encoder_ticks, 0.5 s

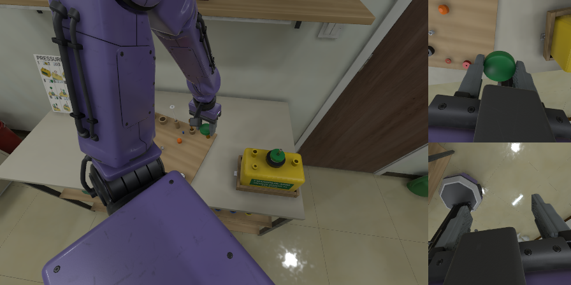R joints 153 6 -54 79 48 -96 -26, 416 -569 465, 0 0 -100, 0 -100 0, 94. L joints 163 3 -24 134 15 -35 0, 343 372 243, -1 1 -100, 35 -94 -1, 46. Torso joints 822. Base. Head 48 56. Camera 97 53 746, 37 42 -83, 74 -67 0
3785,2114,1435,2948,2593,956,1751,94,3908,2084,1772,3570,2221,1648,2044,46,822,0,0,2048,2595,2685

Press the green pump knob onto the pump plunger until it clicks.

3784,2115,1435,2947,2593,955,1752,94,3941,2008,1998,3462,2267,1481,2114,42,822,0,0,2048,2595,2685
